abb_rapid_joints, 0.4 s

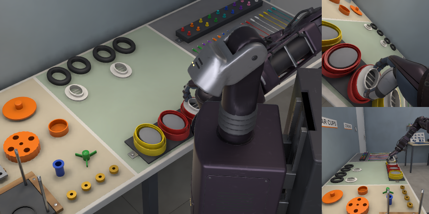R joints 71 144 -117 134 27 -26 69, 118 -472 55, 0 0 -100, 77 -64 0, 59, tips 12 4 104, 20 75 105, 5 74 104, -9 36 47, -18 35 43. Torso joints 627. Base. Camera 123 659 1061, 7 -74 -67, -100 -8 -1
MoveAbsJ [70.7,144.0,-117.5,134.0,27.0,-26.2,69.0], vmax, fine, tool0;
g_MoveTo 58.5;
Set_thumb [12.1,3.6,104.1];
Set_index [20.2,75.0,104.9];
Set_middle [5.0,74.4,104.3];
Set_ring [-8.9,35.7,47.1];
Set_little [-18.4,35.2,42.7];
Set_torso [626.9];
Set_base [0.0,0.0,0.0];

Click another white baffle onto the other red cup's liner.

MoveAbsJ [70.5,144.3,-117.1,134.5,27.1,-26.4,69.0], vmax, fine, tool0;
g_MoveTo 63.0;
Set_thumb [11.9,1.7,104.1];
Set_index [20.1,76.8,104.8];
Set_middle [5.0,76.4,104.3];
Set_ring [-8.9,35.2,50.2];
Set_little [-17.9,33.2,46.3];
Set_base [-0.1,-0.1,0.0];
